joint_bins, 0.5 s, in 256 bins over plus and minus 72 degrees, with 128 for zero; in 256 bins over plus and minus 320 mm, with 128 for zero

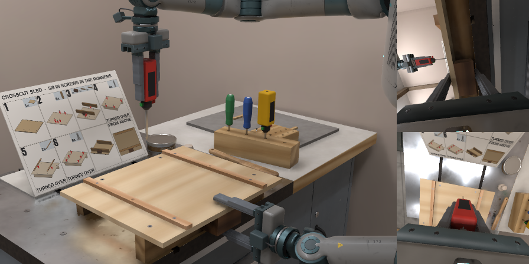R joints 81 32 -77 84 -98 97 79, 690 -204 278, 0 1 -100, -48 -88 -1, 42. L joints -24 -7 -13 99 -70 24 146, 464 -29 43, 85 -53 0, 0 0 -100, 70. Torso joints 909. Base. Camera 310 1064 624, 18 -93 -32, -98 -19 1

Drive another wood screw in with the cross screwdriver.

129 159 131 152 134 131 70 63 128 128 128 128 128 128 128 139 128 128 128 128
